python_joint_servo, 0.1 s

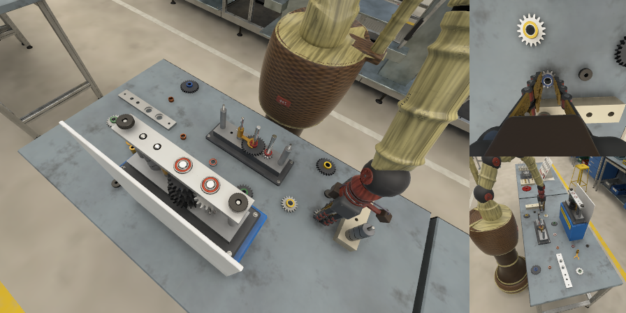R joints -35 34 40 81 0 24 126, 496 332 34, 0 0 -100, -100 1 0, 25. Torso joints 416. Base. Camera 839 164 675, -46 -24 -86, -58 81 8
arm.servo_j([-0.618, 0.598, 0.701, 1.409, 0.001, 0.425, 2.194])
arm.gripper.move(0.025)
torso.move(0.416)
base.move(0.000, 0.000, 0.000)

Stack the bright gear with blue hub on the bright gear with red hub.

arm.servo_j([-0.613, 0.544, 0.695, 1.444, 0.001, 0.448, 2.188])
arm.gripper.move(0.000)
